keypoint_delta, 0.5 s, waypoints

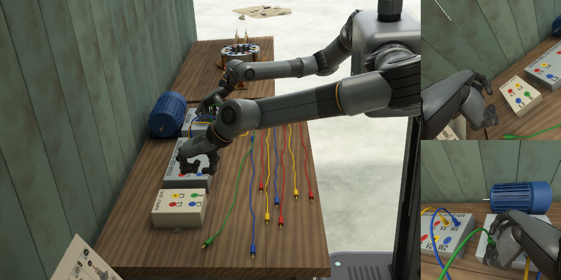R -73 744 1557, -5 75 -66, -96 14 24, 10, tips 17 28 108, 26 65 109, 6 44 75, -13 40 66. L -95 621 1000, -8 99 11, 97 11 -21, 10, tips 17 -28 108, 26 -65 109, 6 -44 75, -13 -41 67. Base. Camera 814, -5 47 88, 100 10 0

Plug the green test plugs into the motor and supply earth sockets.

R500500500504500499496501501i500500500m500500500r500500500 L538559513440480392436473407t500500500i501500500m500500500r500500500
